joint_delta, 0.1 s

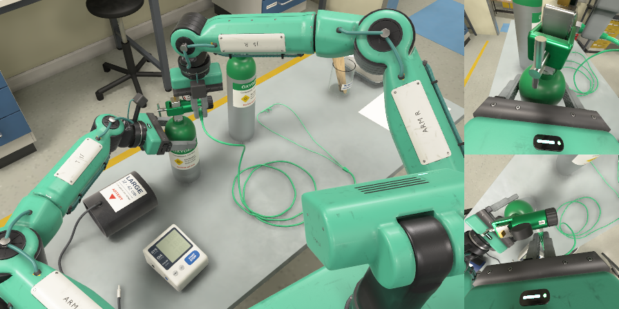R joints 125 8 -122 70 -48 83 67, 661 -30 1059, -2 -1 -100, -32 -95 1, 9. L joints 94 29 -103 73 -20 48 -80, 712 2 958, -1 -90 -44, -100 2 -3, 81. Torso joints 525. Base. Camera -45 258 1744, 59 -31 -74, -48 -87 -2

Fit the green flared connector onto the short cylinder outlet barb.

R511505490522500478508491 L500499499504504495510479 T501 B500500500
